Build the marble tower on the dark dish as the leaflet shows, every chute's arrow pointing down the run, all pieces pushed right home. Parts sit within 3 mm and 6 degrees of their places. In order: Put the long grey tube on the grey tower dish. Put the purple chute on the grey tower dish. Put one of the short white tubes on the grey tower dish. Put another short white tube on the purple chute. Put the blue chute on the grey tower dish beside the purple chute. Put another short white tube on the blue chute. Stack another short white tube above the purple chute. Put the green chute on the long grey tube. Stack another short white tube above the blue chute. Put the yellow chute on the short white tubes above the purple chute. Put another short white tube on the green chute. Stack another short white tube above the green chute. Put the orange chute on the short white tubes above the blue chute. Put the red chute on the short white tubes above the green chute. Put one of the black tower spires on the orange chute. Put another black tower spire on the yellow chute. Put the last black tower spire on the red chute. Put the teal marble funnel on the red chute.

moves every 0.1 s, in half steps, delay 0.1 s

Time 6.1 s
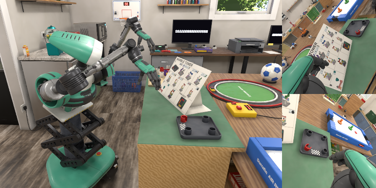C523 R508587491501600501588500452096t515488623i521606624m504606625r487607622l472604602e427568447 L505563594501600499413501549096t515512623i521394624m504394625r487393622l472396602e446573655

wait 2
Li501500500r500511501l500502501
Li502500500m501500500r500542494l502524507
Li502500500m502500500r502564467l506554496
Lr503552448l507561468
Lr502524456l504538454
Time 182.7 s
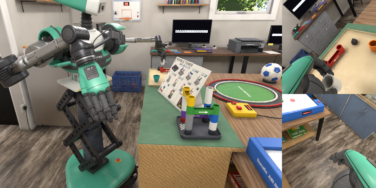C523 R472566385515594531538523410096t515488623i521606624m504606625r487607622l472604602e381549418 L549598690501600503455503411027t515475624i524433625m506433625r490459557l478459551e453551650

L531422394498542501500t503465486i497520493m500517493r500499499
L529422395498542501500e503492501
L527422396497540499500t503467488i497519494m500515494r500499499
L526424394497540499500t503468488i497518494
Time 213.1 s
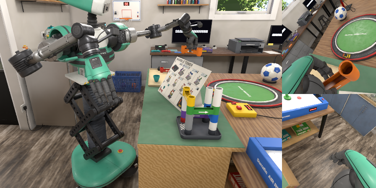C523 R469566413516594530535523409096t515488623i521606624m504606625r487607622l472604602e379549448 L585561584500600500432500426021t515473624i524437626m506437625r490457556l478458551e525533637

Le503488486
L499500498498500501500
hold
hold
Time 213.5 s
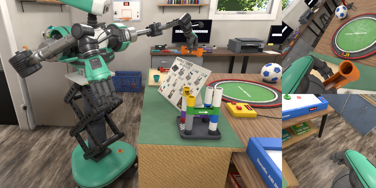C523 R469566413516594530535523409096t515488623i521606624m504606625r487607622l472604602e379549448 L584561582500600499433499426021t515473624i524437626m506437625r490457556l478458551e526532636

B502497500
B508488500
Lt502481495m500509497 B516477500
B523468500
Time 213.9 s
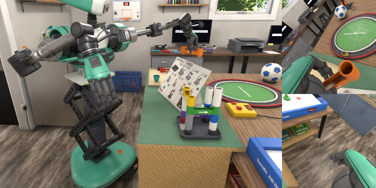C523 R469565408516594530535523409096t515488623i521606624m504606625r487607622l472604602e379549442 L584561578500600499433499426021t515473624i524437626m506437625r490457556l478458551e525532630

B529460500
Lt501482495i499510497m499508497 B533454500
Li499509497 B535450500
Lt501483495 B535450500
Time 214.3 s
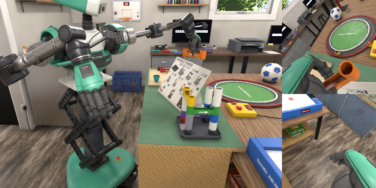C523 R468566383516594530535523409096t515488623i521606624m504606625r487607622l472604602e377549418 L582561552500600499433499426021t514473624i524437626m506437626r490457556l478458551e524532606

Lm500507497 B534452500
B532456500
Lt502482495m500508497 B528462500
Lt502481494i498510497m500509496 B521470500
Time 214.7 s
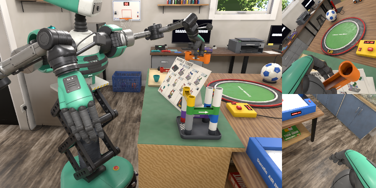C523 R466566358516594531535524409096t515488623i521606624m504606625r487607622l472604602e376549394 L581561528500600500433500426022t514473624i524437626m506436626r490457556l478458551e522532582

B513480500
B506491500
Lt503479494
Lt503478493i498511496m499510496
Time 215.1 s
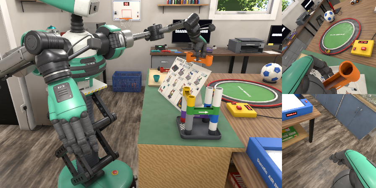C523 R465566352516594531535524409096t515488623i521606624m504606625r487607622l472604602e375549388 L580561522500600500433500426021t514473624i524437626m507437625r490457556l478458551e522532576

hold
hold
Lt503477493i498512496
Lt503476492m499511495
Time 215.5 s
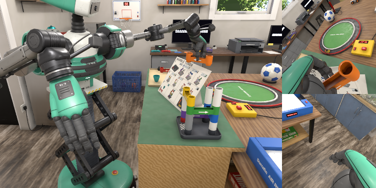C523 R465566352516594531535524409096t515488623i521606624m504606625r487607622l472604602e375549388 L580561522500600500433499426021t515473624i523437625m507437625r490457556l478458551e522532576

hold
hold
hold
L497490485500494500500
